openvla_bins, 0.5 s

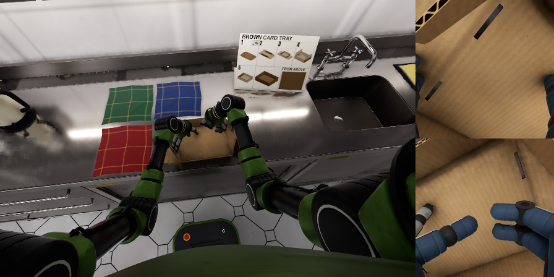R 32 -47 950, 1 44 90, 98 18 -10, 13, tips 0 -16 129, 12 14 131, -12 14 131. L -112 13 971, 0 48 88, 73 -60 33, 126, tips 0 75 146, 12 -74 147, -12 -74 147. Base. Camera 873, 0 -48 -88

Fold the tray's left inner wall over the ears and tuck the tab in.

128 141 152 122 121 114 26 128 128 128 128 128 128 128 128 128 128 128 128 128 128 128 255 128 128 128 128 128 128 128 128 128 128 128 128
